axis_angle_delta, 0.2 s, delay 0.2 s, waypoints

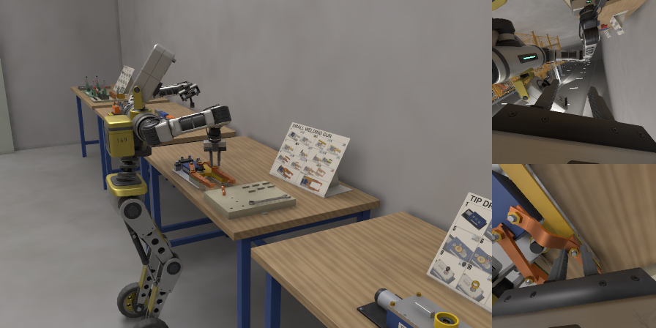R 390 -49 937, 0 0 -100, 96 -27 0, 25. L 354 216 1244, -20 -98 -6, 88 -21 43, 56. Base. Camera -375 -2223 1664, 38 88 -30, 92 -39 0

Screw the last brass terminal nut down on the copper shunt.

right position: 0.0 0.0 0.0; rotation: 0.00 0.00 1.00 49.9
left position: 0.0 0.0 -0.1; rotation: 0.72 0.67 0.16 0.1
base: 0.0 0.0 0.0
